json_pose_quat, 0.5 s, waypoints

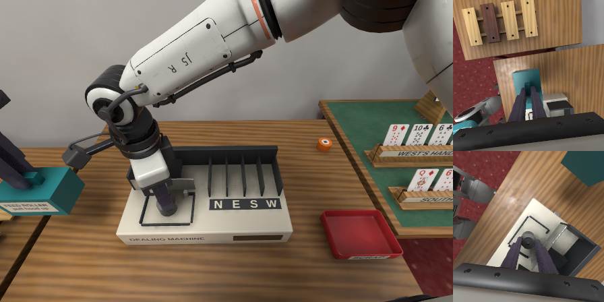R 407 78 124, 1 0 -100, 95 30 1, 36. L 430 303 227, 0 0 -100, 99 -17 0, 13. Base. Head -11 47. Camera 148 -15 528, 67 -13 -73, -19 -98 0
{"right": {"position": [0.407, 0.078, 0.124], "rotation": [0.001, 0.591, 0.806, 0.002], "gripper": 0.036}, "left": {"position": [0.430, 0.303, 0.227], "rotation": [0.000, -0.765, -0.644, -0.002], "gripper": 0.013}, "base": [0.000, 0.000, 0.000], "head": [-0.190, 0.819]}

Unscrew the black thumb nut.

{"right": {"position": [0.406, 0.078, 0.124], "rotation": [0.001, 0.600, 0.800, 0.002], "gripper": 0.017}, "left": {"position": [0.430, 0.302, 0.227], "gripper": 0.000}, "head": [-0.192, 0.819]}
